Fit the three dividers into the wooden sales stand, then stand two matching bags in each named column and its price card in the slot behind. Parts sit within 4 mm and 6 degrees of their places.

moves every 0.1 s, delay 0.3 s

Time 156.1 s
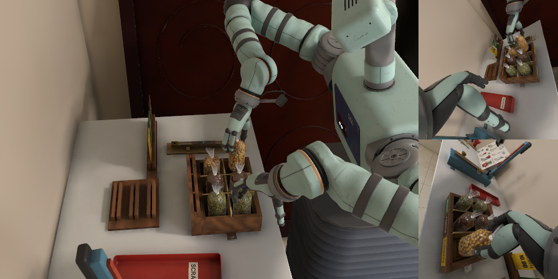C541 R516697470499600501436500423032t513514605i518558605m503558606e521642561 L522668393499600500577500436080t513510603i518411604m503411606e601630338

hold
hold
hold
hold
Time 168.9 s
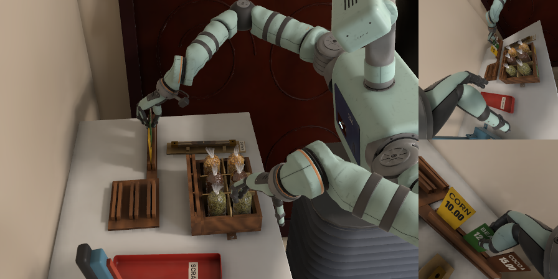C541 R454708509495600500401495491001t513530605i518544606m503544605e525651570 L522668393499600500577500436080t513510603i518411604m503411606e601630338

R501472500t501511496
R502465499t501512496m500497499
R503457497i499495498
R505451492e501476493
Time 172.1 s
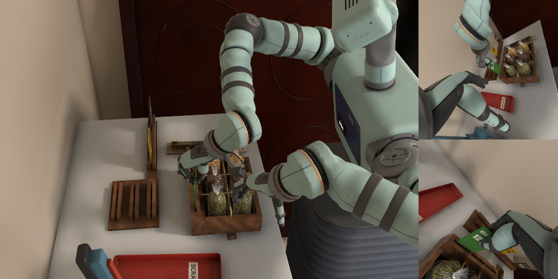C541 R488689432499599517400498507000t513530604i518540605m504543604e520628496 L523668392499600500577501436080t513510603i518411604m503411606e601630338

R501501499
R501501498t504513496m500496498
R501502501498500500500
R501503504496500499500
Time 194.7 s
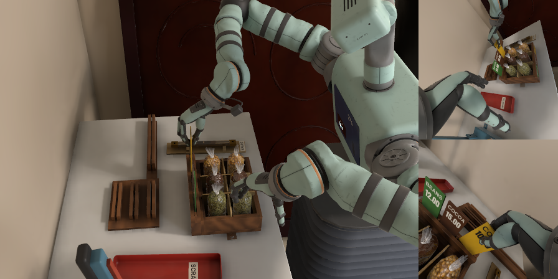C541 R486692470494599490402493482000t513534605i518546605m503544606e517638551 L523668393499600500577500436080t513510603i518411604m503411606e601630338

R502507500502500500500
R502504501
R501501501
hold
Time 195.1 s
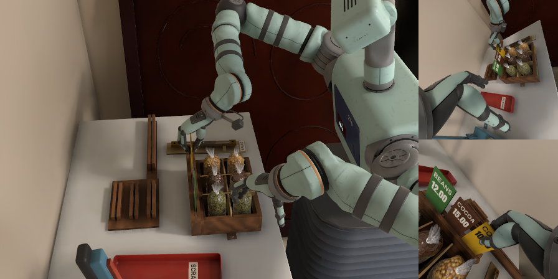C541 R487697467493600501402494481000t513534605i518545605m504544605e515638545 L522668392499600500577501436080t513510603i518411604m503411606e601630338

R501499501
hold
hold
hold
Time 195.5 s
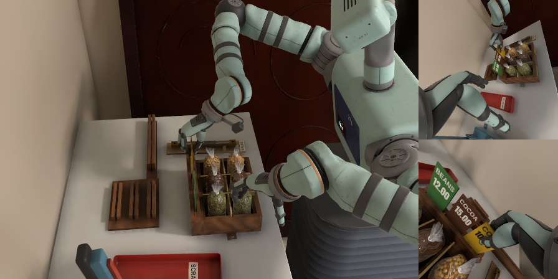C541 R487698467494600501402494481000t513534605i518545605m504544605e515638544 L523668393499600500577501436080t513510603i518411604m503411606e601630338

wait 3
Rt500506498i500497499m500497498
Rt500501500i500499500m500499500
Rt500499500i500501500m500501500
Rt500498500i500502500m500502500
Rt500498500i500503500m500502500
R501499501t500498500i500503500m500503500
Rt500492499i500508500m500508500
Rm500508500
Ri500504500
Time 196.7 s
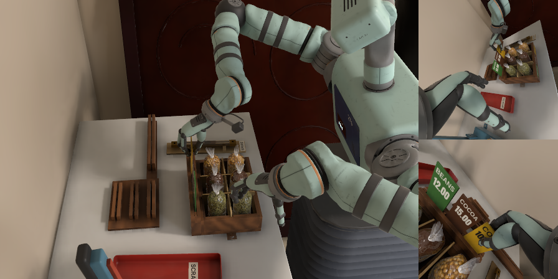C541 R487698467494600501402494481004t513531605i518548605m504546606e515638545 L522668393499600500577501436080t513510603i518411604m503411606e601630338

Rt500498500
hold
hold
hold
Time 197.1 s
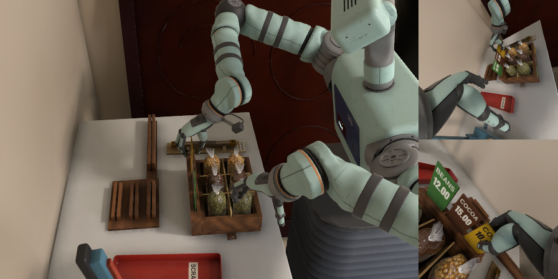C541 R487698467494600501402494481018t513524604i518555605m504554606e515638545 L522668393499600500577501436080t513510603i518411604m503411606e601630338

hold
R501486502t500495499i500505500m500505499
R501472502t500490499i500510500m500511499
R501460504t500485500i500515500m500515500
R500454510500500499500t500483500i500517500m500517500
R499456523500500498500t500482500i500518500m500517500
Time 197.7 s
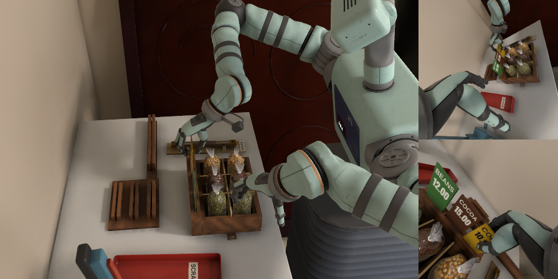C541 R487694468494600501402494481023t513522604i518557605m504557605e516635545 L522668393500600500577500436080t513510603i518411604m503411606e601630338

R497464537499500497500t500482500i500518500m500518500
R496474545499500496500t500485499i500513499m500514500
R496481546499500496500i500507499
R497486538
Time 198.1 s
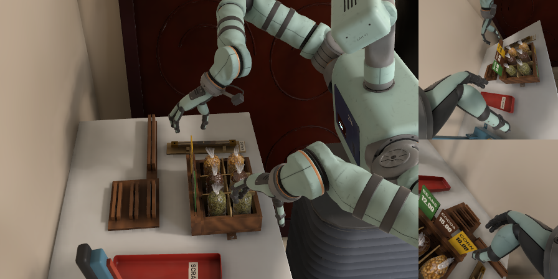C541 R486676474495600501402496481064t513501605i518579606m504578605e523627556 L523668392499600500577501436080t513510603i518411604m503411606e601630338

R499490526
R500494513
hold
hold
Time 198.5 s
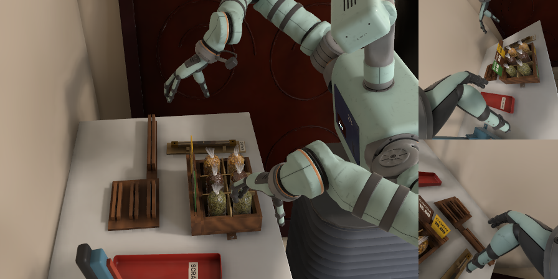C541 R484668492500600499402500481081t513490603i518589604m504589605e532628569 L522668393499600500577500436080t513510603i518411604m503411606e601630338

hold
hold
hold
hold
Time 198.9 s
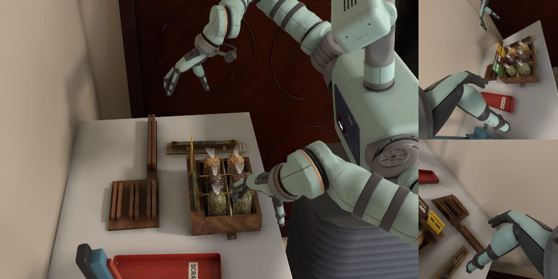C541 R484668494500600500402500481081t513489603i518589604m504589605e533628570 L522668393499600500577500436080t513510603i518411604m503411606e601630338

hold
hold
hold
hold
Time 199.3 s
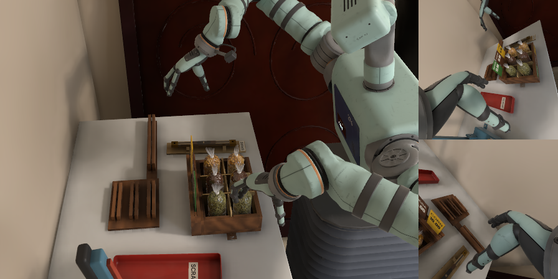C541 R484668494500600500402500481081t513489603i518589604m504589605e533628570 L523668393499600500577500436080t513510603i518411604m503411606e601630338

hold
hold
hold
hold
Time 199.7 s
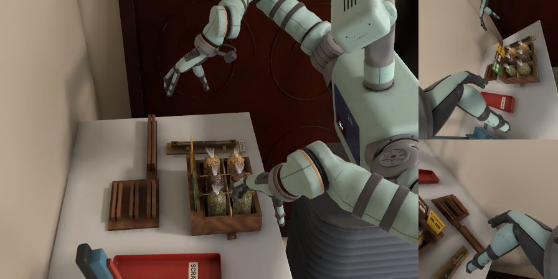C541 R484668494500600500402500481081t513489603i518589604m504589605e533628570 L522668393499600500577500436080t513510603i518411604m503411606e601630338

done
